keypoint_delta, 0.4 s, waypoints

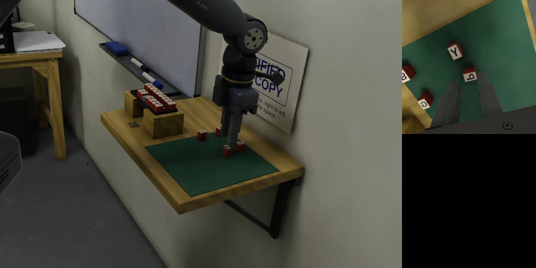R 100 421 803, -2 100 -1, 40 0 -92, 23. Base. Camera 1304, 4 47 88, 100 -9 0

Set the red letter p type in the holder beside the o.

R502501498504499501500499500 B500500500
